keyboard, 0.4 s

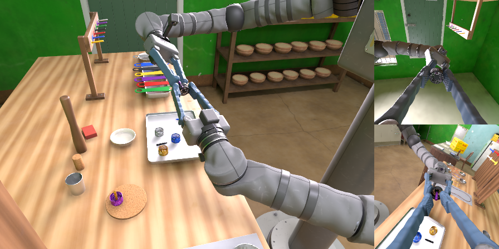R -19 291 585, 39 32 -86, -69 -51 -50, 16. L -2 300 550, -38 -24 89, -90 -12 -41, 28. Camera 1308, 1 60 80, 100 -2 0

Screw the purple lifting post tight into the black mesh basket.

R> d1 s2 k7 q2 j9 L> i19 e13 l46 x5
